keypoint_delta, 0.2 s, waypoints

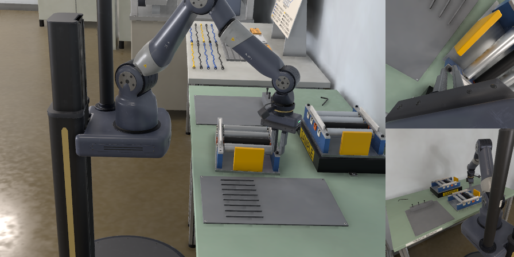R 287 680 1429, 0 100 0, -84 0 55, 15. Base. Camera 756, 2 40 92, 100 -4 0

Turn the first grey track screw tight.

R500500500505500517494500483 B500500500
